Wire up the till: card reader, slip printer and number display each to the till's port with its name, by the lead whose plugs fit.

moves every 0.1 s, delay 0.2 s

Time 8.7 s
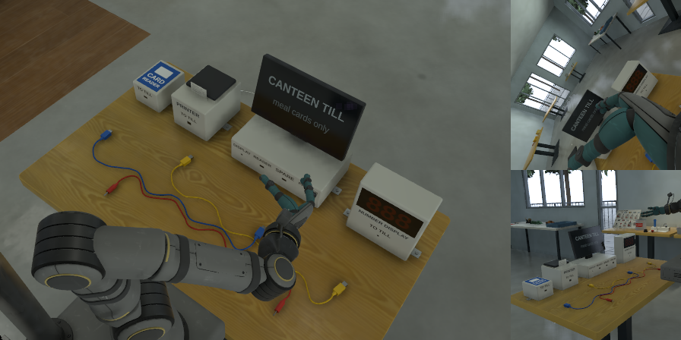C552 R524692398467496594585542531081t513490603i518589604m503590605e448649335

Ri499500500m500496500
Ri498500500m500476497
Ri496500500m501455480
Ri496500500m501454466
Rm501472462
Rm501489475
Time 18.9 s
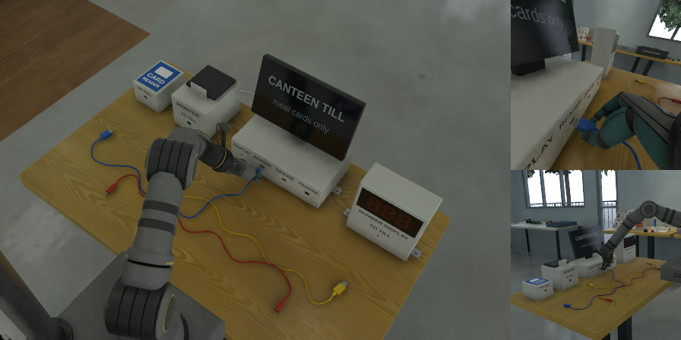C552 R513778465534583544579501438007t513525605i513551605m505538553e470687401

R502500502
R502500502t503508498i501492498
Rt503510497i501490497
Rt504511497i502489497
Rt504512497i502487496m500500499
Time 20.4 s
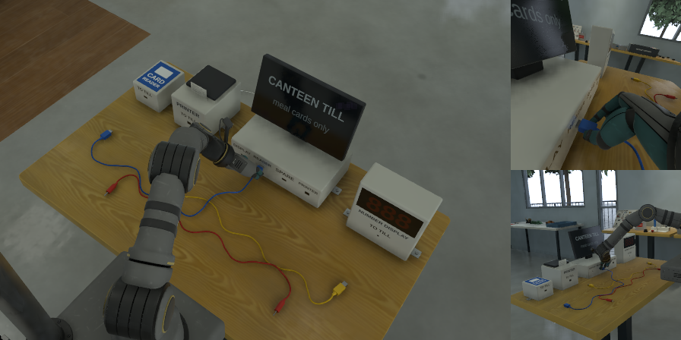C552 R514777467537583541573501431005t512526604i513550605m506538553e471691403

R505500507501505500500
hold
hold
Rt510532484
hold
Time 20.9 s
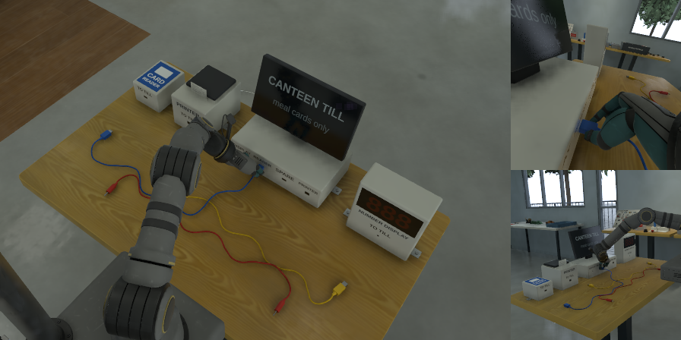C552 R514777468540583538567501426005t510527604i513550605m506538552e471695404

hold
R504500504
R505500505
hold
R505500504500498500500t511531484
R503500502501491499500
R503501498501483499500
R502501497501484500500
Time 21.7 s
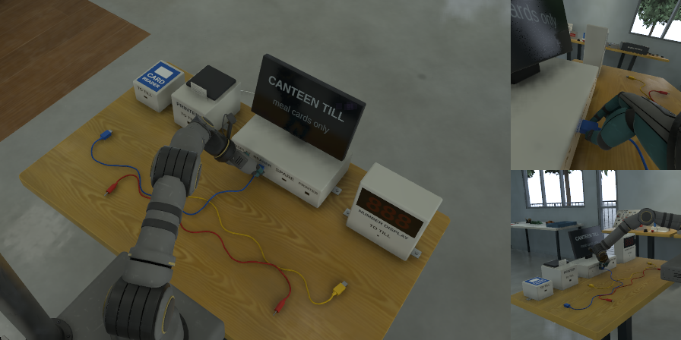C552 R515777468540583538567501426004t509528603i513551605m506538552e472696404

R501501497
R501501498
hold
R501500499
R501500499
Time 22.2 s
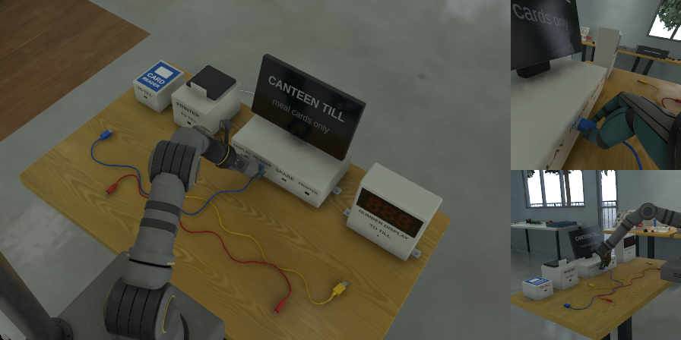C552 R514778467534583545578501438005t514526604i513550605m506538552e472689402

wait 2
R502500499t503517494i503483493
R502500500t499500500i500499500
Rt500499500i500501500
R502500500t501499500i500502500
Rt501499500i500502500
Rt501499500i500503500
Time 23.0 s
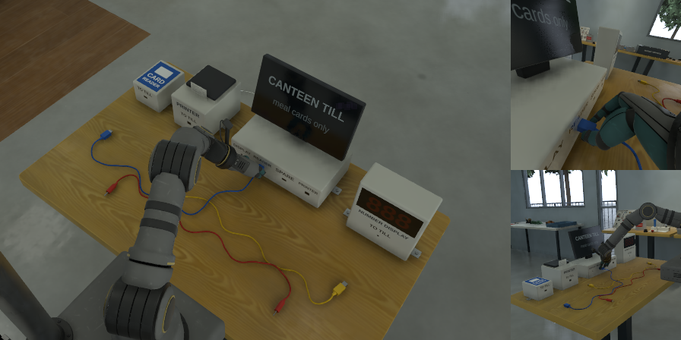C552 R514778467534583545578501438009t514523604i513551606m506538552e472689402

Rt500493500i500508500m500499504
Rt499492500i500508500m500499503
Rt499494500m500499507
Rt499499500m500499506
R500498499t499500500i500502500m500500505
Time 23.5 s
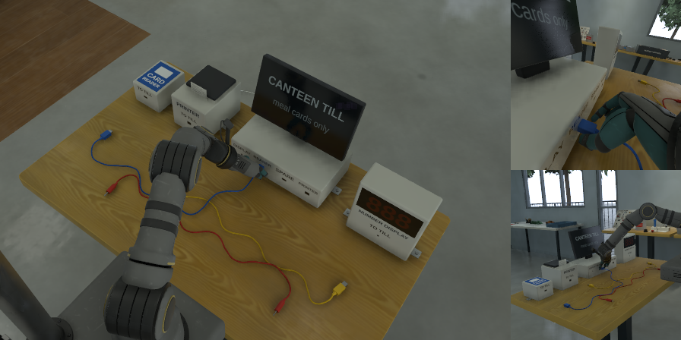C552 R515778467534583545578501438019t514517605i513559605m506537555e472689402

R497492496t499497500i500506500m500501503
R493484493500497500500
R484479491500489500500
R475479490500480499500
R470485492500472500500t500499500e484464481
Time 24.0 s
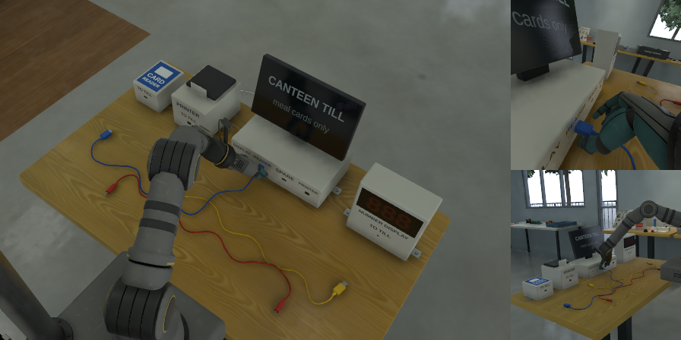C552 R513775466533583545580501440025t513514605i513566606m506537562e471686401

R469492496500468500500
R470498498500466500500
R470501499500466500500m500500501
R470501500500466500500
R470501500500466500500
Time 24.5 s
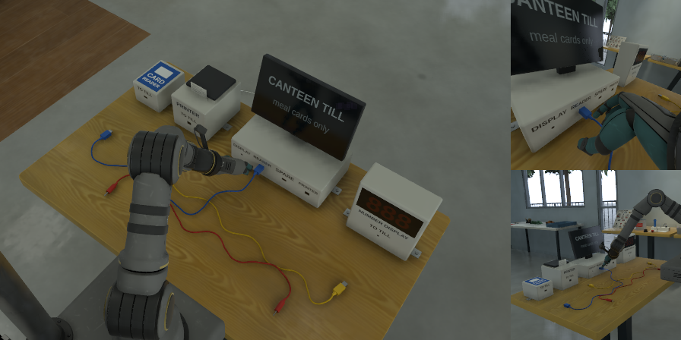C552 R500770464512582555598501478027t513513605i513566605m506537562e466672393

R470501501499466500500
R470501501499466500500
R470501501500465501500
R470501501500465501500
R470501502500465501500
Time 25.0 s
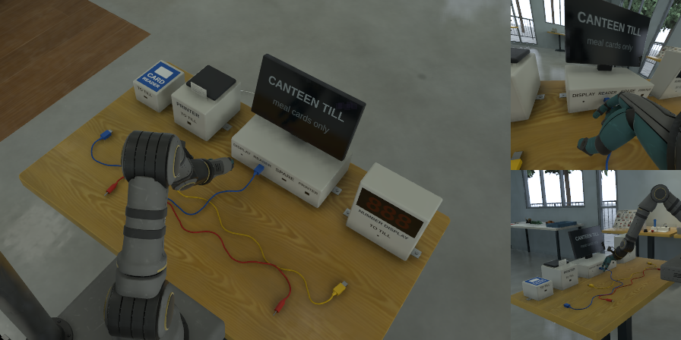C552 R486770464484583554596500528027t513512605i513566605m506537563e465667388

R469500503500465500500
R469501503500465500500
R469500503501465500500
R470500504501465500500
R469500504501465501500
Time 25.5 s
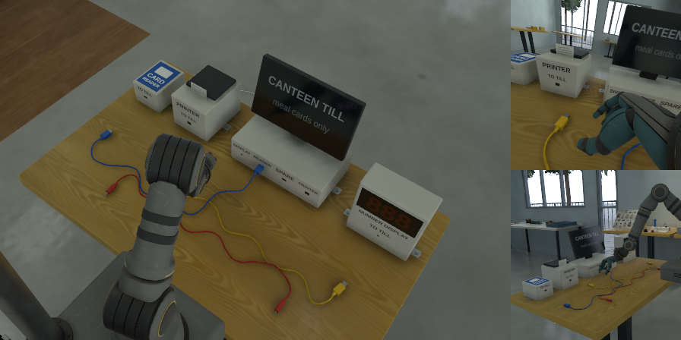C552 R471771464459583538569501572027t513512605i513566605m506537563e475667386

R469500504501465501500
R469500504500466501500
R469500505501466500500
R469499506501466500500
R471498507502466500500
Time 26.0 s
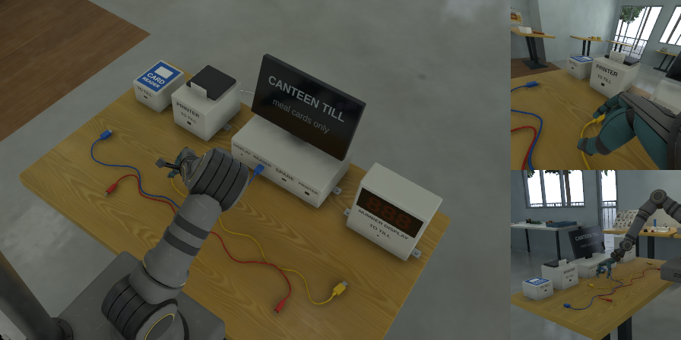C552 R456772464445583512525502597027t513512605i513566605m506537563e493675384

R472497507502466501500
R472497506502466501500
R470499505501466501500
R467500503500466501500
R466501503500466501500
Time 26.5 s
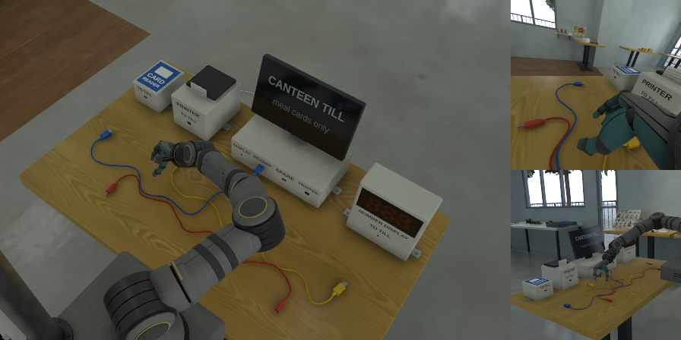C552 R443772466447583485474500597027t513512605i513566605m506537563e512706382

R466501502500466501500
R466501502500466501500
R467503499500469500500
R470505497500473500500
R477508494500480500500
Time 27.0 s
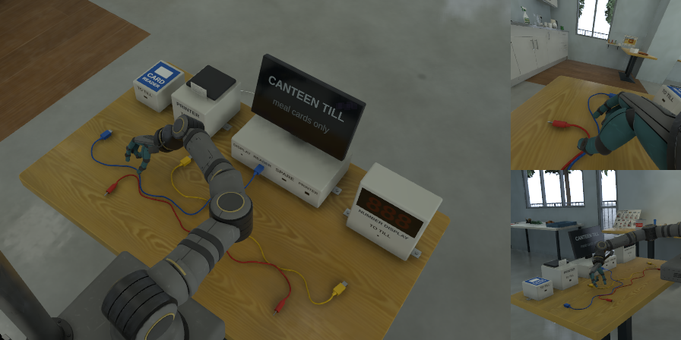C552 R429773467460583461430500572027t513512605i513566605m506537563e498721394

R483510493500487500500
R489509493500493500500
R494506495
R498503497
R500501498
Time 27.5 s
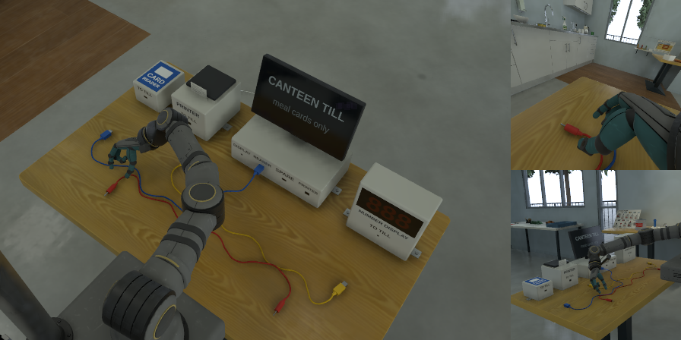C552 R420776464470583452415500553027t513512605i513566605m506537563e483724402

hold
hold
hold
R498505497t500505500i500495500
R495511493
R491517489t500505500i500495500
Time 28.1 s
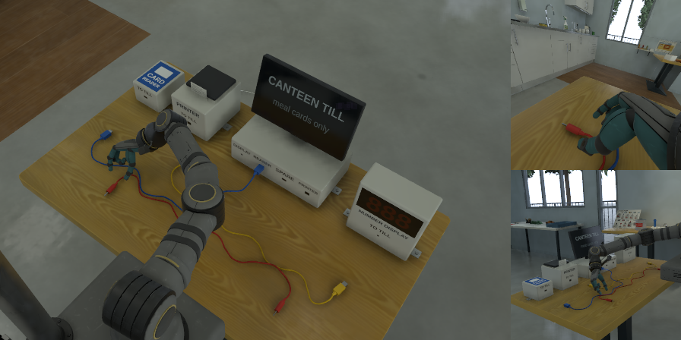C552 R420777463471583452415500552027t513512605i513566605m506537563e483725402

R490520486500501500500t500505500i500495500
R491519487t500504500i500494500
R493515490t500504500i500494500e504511495
R496511493t500505500i500494500e502509497
R498506496t500505500i500494500
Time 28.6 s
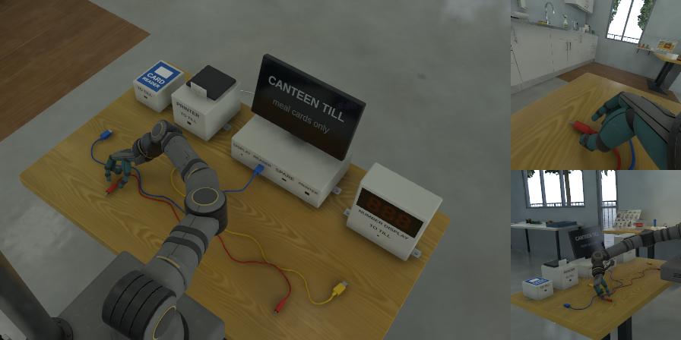C552 R416784459470583452415500553016t513519605i513559606m506537563e485727401

Rt499505500i500494500
R500503498t499505500i500494500
Rt499506500i500493500
Rt499506499i501492499
Rt499506500i501491499
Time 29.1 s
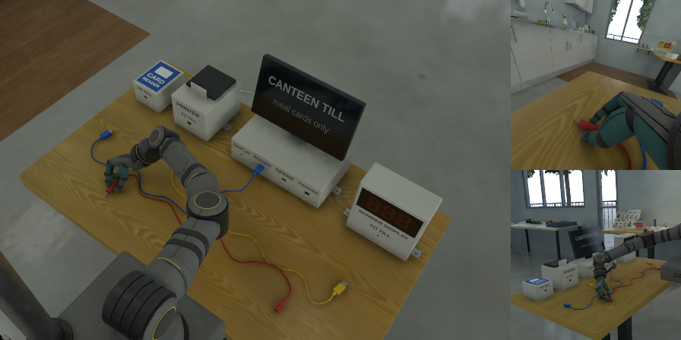C552 R415786458470583452416500554008t513525605i513552606m506537563e486729400

Rt500503499i501492498
Rt500509497i502487496m500500498
Rt501513495i503482493m500500497
Rt500516494i503482492
Rm500500497
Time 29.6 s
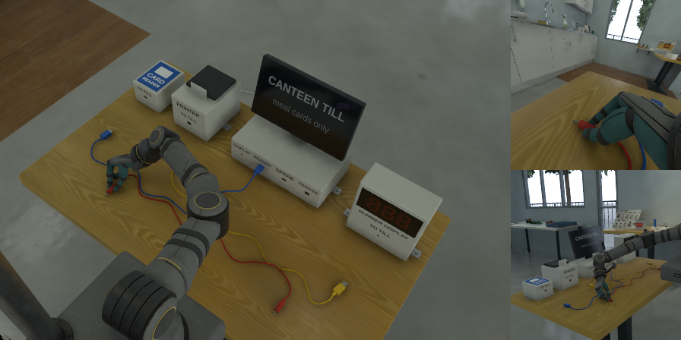C552 R415786458470583452416500554002t514528605i513548607m506537562e486729400

Ri502484493m500500497
hold
Rt500515495m500500497
hold
hold
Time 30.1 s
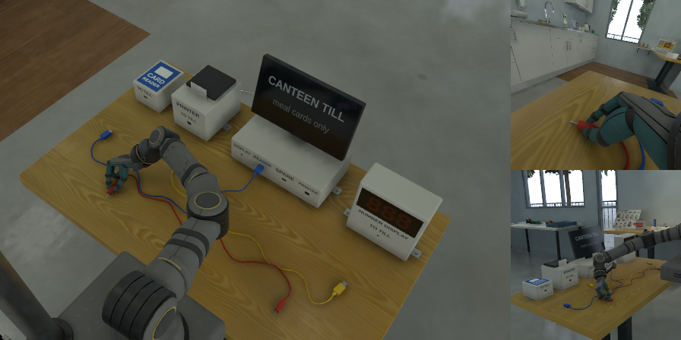C552 R415786457470583452415500553001t514529604i518548607m506537558e486729400

R500493499501503500500t501515495i498482492m500500498
R501483499501507500500
R505468499501516500500t503515495m500500498
R511459499500523500500t504511496i500488495m500501498
R520464497500529501500t504508498i500492497
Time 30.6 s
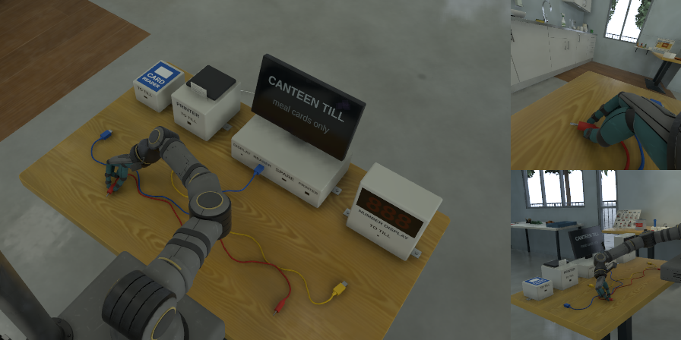C552 R415785457469583454417500556002t512528604i516548606m506537555e488728399

R527475497500532501500e543467469
R533487497500534501500t502510497i501491497
R535493497500534501500t501509497i501492497m500500501
R536497496499534501500
R536499496499534501500
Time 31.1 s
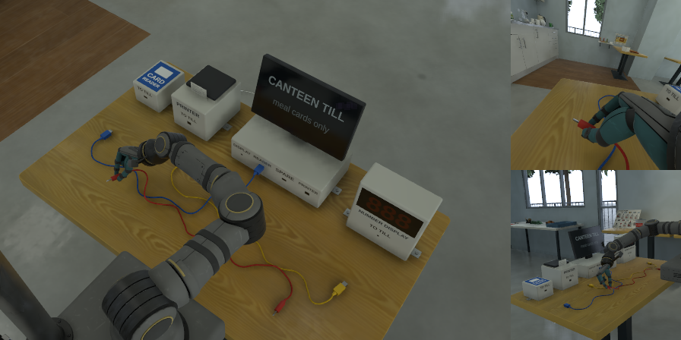C552 R423772458453583471447500585003t515527605i513548606m506538553e505714389

R536500495499534500500t500508498
R536498496500534500500
R537495498501535500500t500509498i501490497m500499500
R539492501502535500500t501511497i502489497
R539493502502536500500t501512496i502487496m500500499
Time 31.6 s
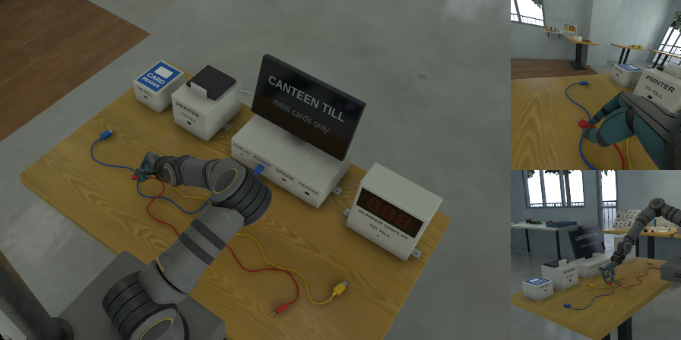C552 R437773456444583495494502600003t515528605i513548606m506538554e500682384

R538495501501536499500t501513496i503485495
R535497500500535499500t501515495i503484494
R533498499500535499500t501516494i503483493
R532500499500535500500
R531501499499535500500i501483493
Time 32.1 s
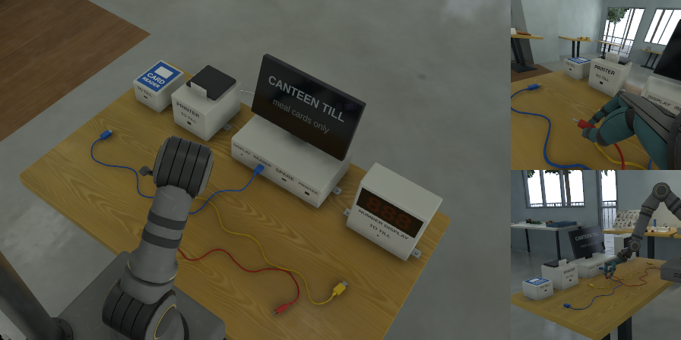C552 R454770457449582526545500589002t515528605i515548606m506538553e477665383

R530502500499534500500
R528502501499534499500
R526503502499535499500
R524504502499535500500
R522505503499534500500
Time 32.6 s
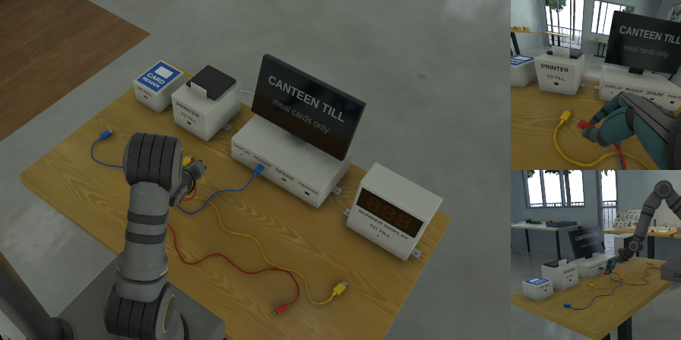C552 R468770458469582548583500555002t514528604i513548606m506538553e466663384

R521506504500534500500
R520507505500534500500
R519507506500535500500t501513496i503485495
R517508507499535500500t500512496i502487495
R516509508499535501500t500508498i501491497
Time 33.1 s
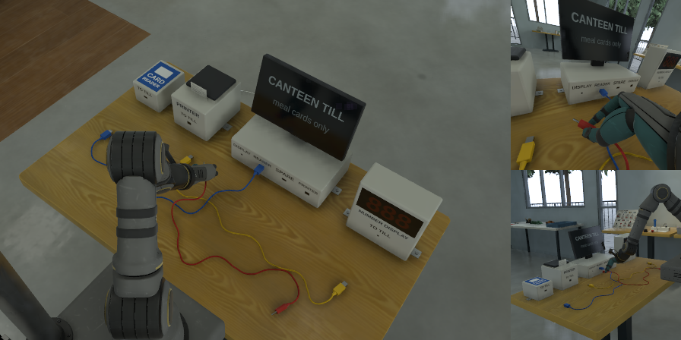C552 R479771460497582557600500507002t514528604i513548606m506538553e458668389

R516509509499534501500
R517509510500532501500m500500501
R518509514500529500500
R520508518500525500500t501509497i501490497
R519506519500517500500t501511496i501489496
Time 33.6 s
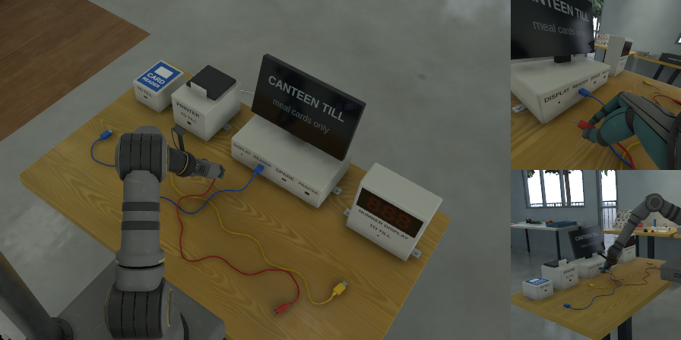C552 R488775464524583551590500457003t514528605i514548606m506538553e459679398

R516504518501509500500t501512496i502487495m500500499
R512502513t501513496i502485495
R508500508t501509498i502490497
R504499504t500508498i501491497
Rm500500501
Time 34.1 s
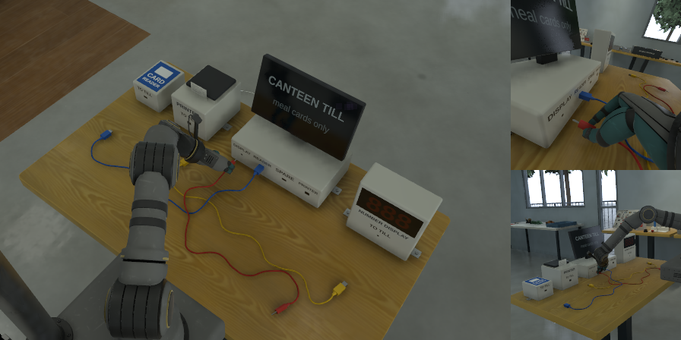C552 R495778471536583543577500436002t514528604i513548606m506538553e462693404

hold
R501500500
hold
hold
R502499500499499501500
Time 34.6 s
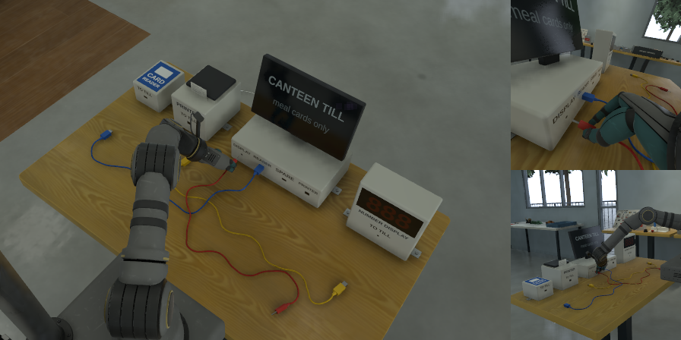C552 R496778473536582544577500437003t513528605i513548606m506538554e462694404

R503498501498498502500
R505498501497497503500
R505498502497496503500
R506498502497497502500
R506499503498497502500
R505499504
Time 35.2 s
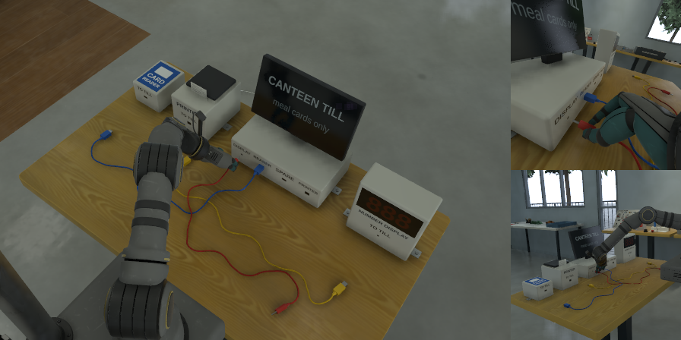C552 R497778473533585542579500439003t513528605i513548606m506538554e463693404

R504500504499499501500
R503499504
R503499503500502500500
R502499502
R502500502
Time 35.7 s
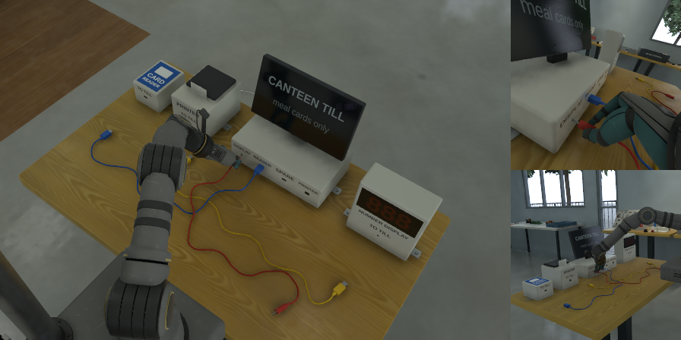C552 R498777475530586541581500441003t513528605i513548606m506538554e465694404

R501500501
hold
Rt503510497i502490497
Rt503512496i502488496
Rt502513495i502487495m500500499
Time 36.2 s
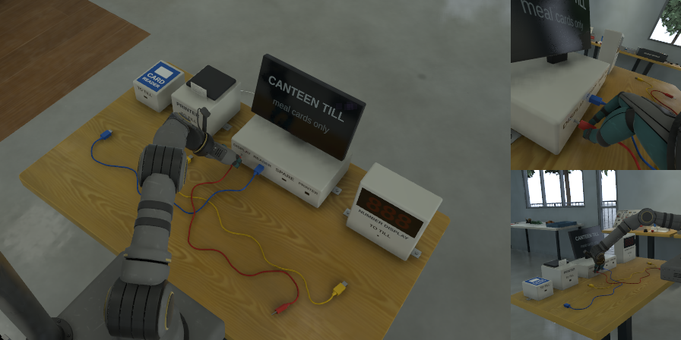C552 R499777475531586541580500440003t513528605i513548606m506538554e465696405

R502499501500501500500t502517494i503482493
R502499502498503501500t503525489i505474487
R502498504496505503500t504529486i506470484
R503498505497506503500t505529486
R504499506498506502500i506470483
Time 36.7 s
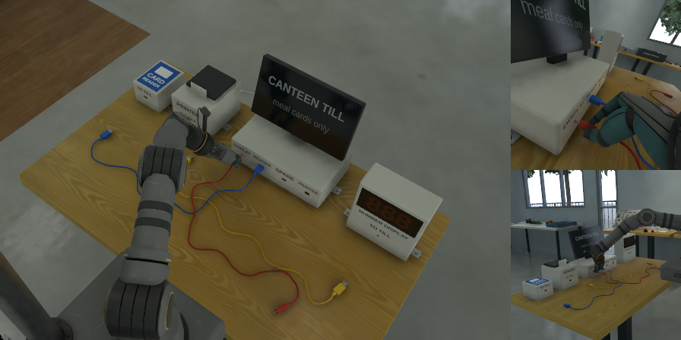C552 R499777476531586540579500439002t513529604i513548606m506538553e465696405

R505500506
R505500506
R505500505501502500500
R504499505501503500500
R504500505
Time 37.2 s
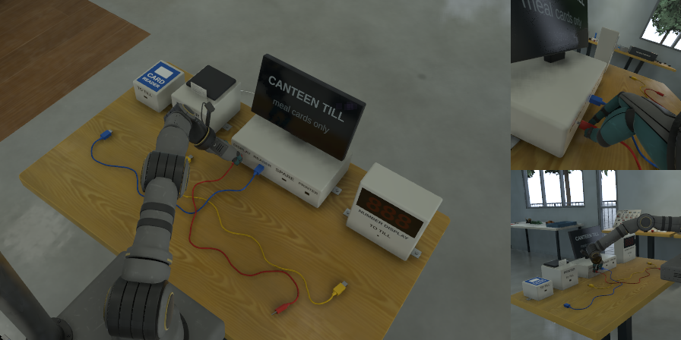C552 R499777477531588534575499433001t512530604i513548606m506538553e465703406

hold
hold
Rt509527487
hold
R503500503501499500500t508521491i505476489
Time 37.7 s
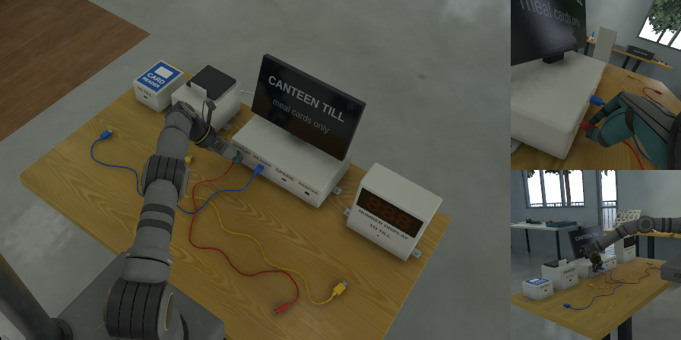C552 R500777478532588534573500431000t510530604i513548606m506538553e465706407

R503500500502493498500t502507498i501492498
R503500496504487496500t499500500i500501500
R502501494507487495500t500499500i500501500
R500502493508491494500t500498500i500501499
R496503490506496496500t501498499i500501499
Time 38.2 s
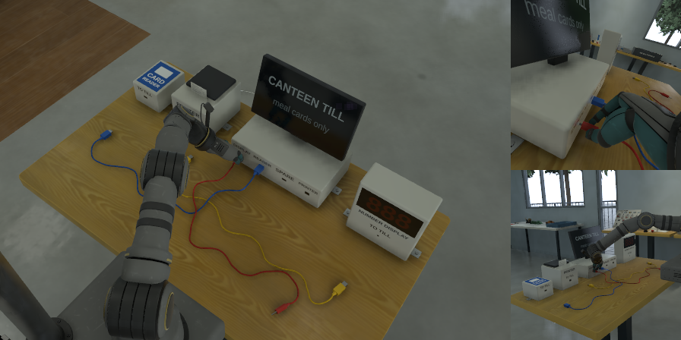C552 R500777478532586539578499438003t509529604i513550607m506538553e465701406

R492504488t501495500i500507499m500500501
R492504488t502494500i499506499m500501503
R494504490t502496501i499503500m500500504
Rt502500501m500499506
Ri500499500
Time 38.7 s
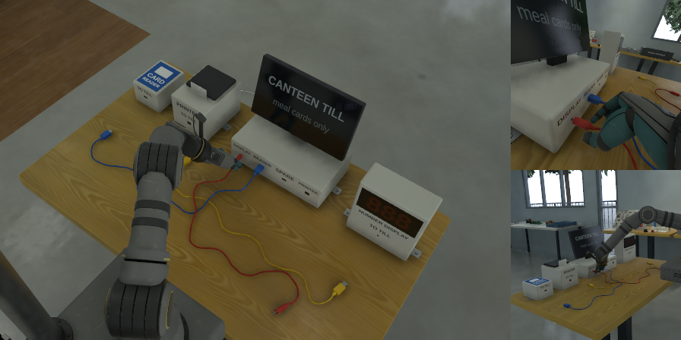C552 R498778474533582547582500442012t511523604i513556605m506538555e463693404

Rm499500503
Rm499500502
Ri500499500
Rt500504500i500497500m500499503
R501499500t501506500i501495500
R502498500i501495500
Rt500506500i500495500
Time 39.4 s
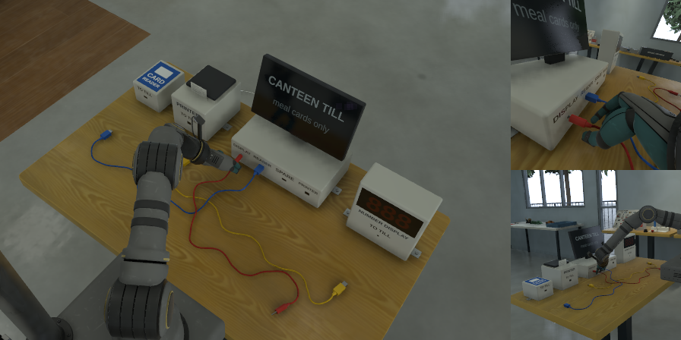C552 R497779473533582546582500442009t512525605i513555605m505537561e463692404

Rt500506500i500495500
Rt500505500i501495500
Rt500500499i501494500
R501499500t501508498i501493498m500500499
R500499501t502518493i503484493m500500498
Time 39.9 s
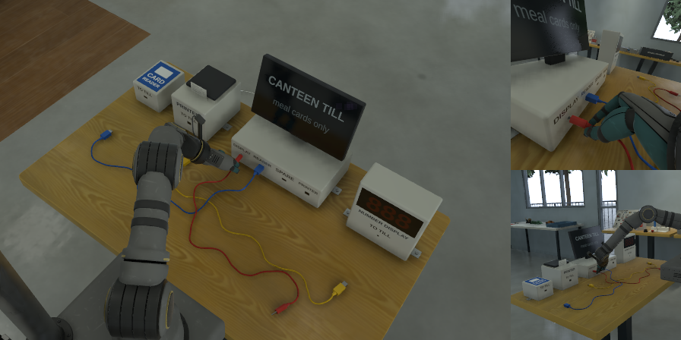C552 R497778473533582546582500442000t512532605i513548606m505536563e463692404

R500499503t503526489i504477488m500500497
R501499504t503527488i504475487m500500497
R502499506501500500500m500500497
R503497507m500500497
R504497508i504479488
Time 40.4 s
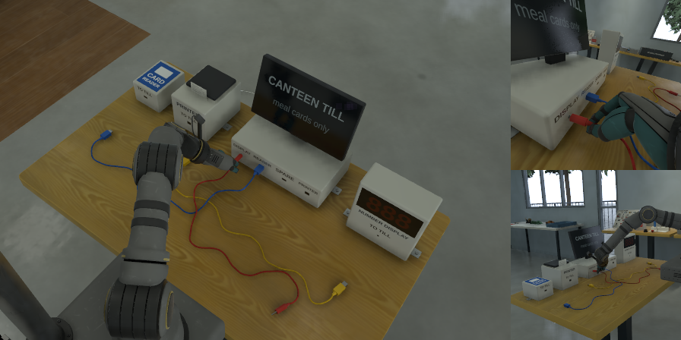C552 R497779473533582546582500442000t511538603i515544605m505536560e463693404

R505496510t507519491m500500497
R506496512
R506496513
Ri504479489m500500498
R506494511t508515492m500500498
